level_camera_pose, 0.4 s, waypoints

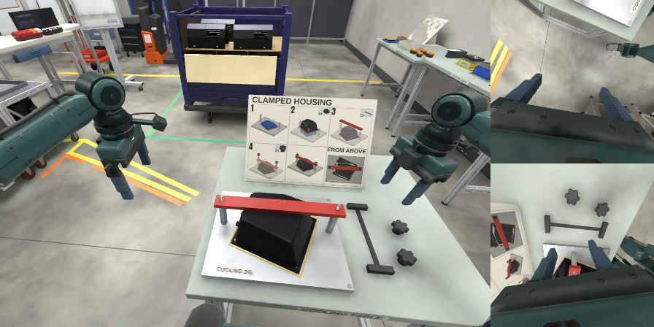R 366 390 374, -12 99 -2, 24 1 -97, 60. L -260 364 393, 0 100 0, 1 0 -100, 110. Base. Head -9 40. Camera 564, 0 64 77, 100 0 0
R592597343488599498524501403060 L435591348500600500501500400110 B500500500 E500500

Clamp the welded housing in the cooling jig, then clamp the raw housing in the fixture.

R610626343500600498532498405060 L435591350501600500531500405110
